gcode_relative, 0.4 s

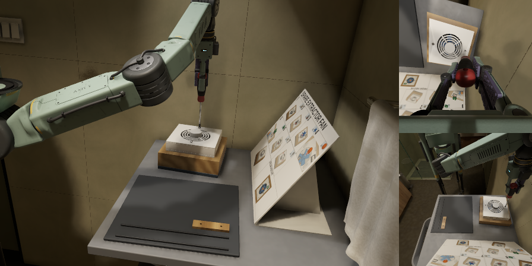R 763 254 265, 4 12 -99, 20 97 12, 31. Base. Camera 496 -749 522, 24 89 -39, 97 -23 7

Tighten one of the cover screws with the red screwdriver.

G91 G1 X1.1 Y1.0 Z-1.7 A-0.1 B5.0 C-42.0 S19.7
